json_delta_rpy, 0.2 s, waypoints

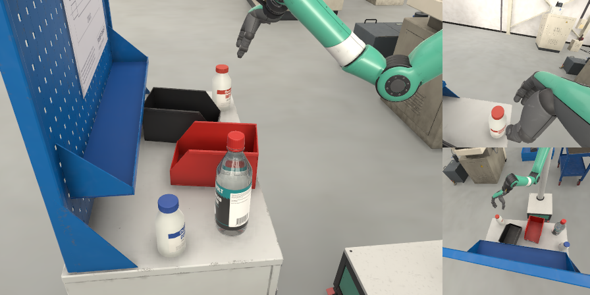R 694 -402 232, 37 -8 -92, -19 -98 1, 60, tips 22 20 153, 30 98 154, 6 102 154. Camera 905 718 631, -11 -82 -57, -99 12 2

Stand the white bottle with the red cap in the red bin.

{"arm": {"position": {"x": 8.1, "y": -8.5, "z": -4.6}, "rotation": {"roll": -0.8, "pitch": -4.6, "yaw": -7.5}, "grip": 0.57, "thumb": {"thumb_x": -0.3, "thumb_y": -6.8, "thumb_z": 0.2}, "index": {"index_x": 0.0, "index_y": 4.5, "index_z": 0.3}, "middle": {"middle_x": 0.0, "middle_y": -0.2, "middle_z": 0.3}}}
